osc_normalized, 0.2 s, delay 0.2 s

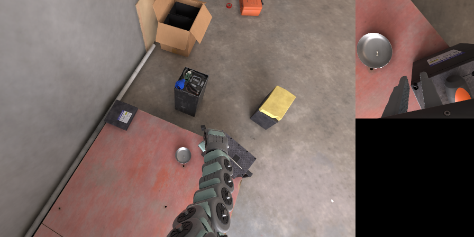R 405 -280 200, 0 0 -100, 19 -98 0, 22. Base. Head -26 69. Camera 270 -24 1288, 33 -16 -93, -43 -90 0

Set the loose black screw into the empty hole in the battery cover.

[0.000, 0.000, 0.000, 0.000, 0.000, 0.000, 0.66, 0.000, 0.000, 0.000, 0.000, 0.000]
